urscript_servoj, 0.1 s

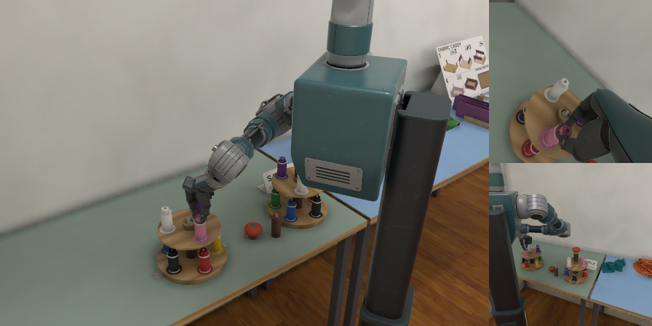R joints 49 29 -87 126 16 -111 108, 390 -17 194, -1 1 -100, 93 -38 -1, 6, tips 16 33 124, 16 62 125, 7 45 63, -10 43 56, -22 42 51. Torso joints 868. Base. Camera -110 793 885, 36 -79 -50, -91 -41 -1
servoj([0.8542, 0.4993, -1.5215, 2.1961, 0.2734, -1.9294, 1.8817])
rq_move(240)
set_thumb([0.016, 0.033, 0.124])
set_index([0.016, 0.062, 0.125])
set_middle([0.007, 0.045, 0.063])
set_ring([-0.010, 0.043, 0.056])
set_little([-0.022, 0.042, 0.051])
set_torso([0.868])
set_base([0.000, 0.000, 0.0000])

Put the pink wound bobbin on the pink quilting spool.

servoj([0.8462, 0.5018, -1.5282, 2.1874, 0.2618, -1.9167, 1.8834])
rq_move(255)
set_thumb([0.017, 0.043, 0.121])
set_index([0.017, 0.052, 0.122])
set_ring([-0.011, 0.044, 0.056])
set_little([-0.021, 0.041, 0.052])
